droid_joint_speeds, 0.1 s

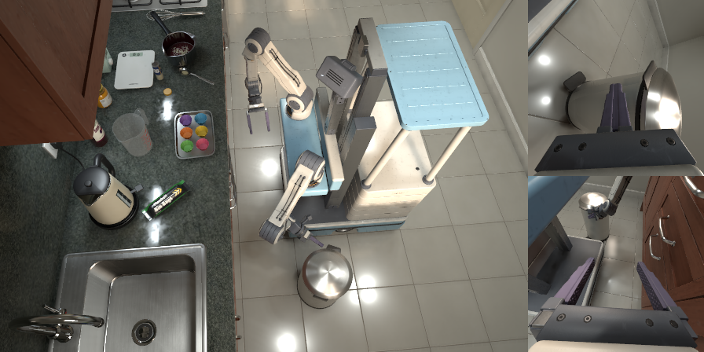R joints 34 37 142 49 56 1, 477 -136 604, -9 82 -57, 99 11 -1, 80. L joints 53 100 120 -109 58 119, 202 407 314, -72 38 -58, -33 54 77, 0. Torso joints 393. Camera 540 938 2225, -3 -45 -89, -100 8 0

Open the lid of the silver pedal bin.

[0.00, 0.00, 0.00, 0.00, 0.00, 0.00, 0.00, 0.49, -0.08, 0.05, -0.27, 0.13, -0.49, 1.00, 0.000]
